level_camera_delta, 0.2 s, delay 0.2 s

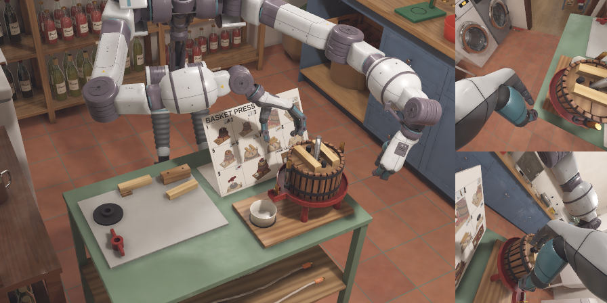R 220 1177 1590, 20 94 -28, 97 -14 22, 91, tips 22 4 153, 29 113 155, 6 118 154. L 524 1203 1452, -15 85 51, 28 -45 85, 3, tips 21 -41 153, 24 -76 155, 9 -54 93. Base. Camera 1449, 2 62 78, 100 -3 0

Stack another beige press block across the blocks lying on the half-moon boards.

R381542492505535482468t499518500i500483500m500482500 L501500500500500500501t500500500i500500500m500499499 B500500500
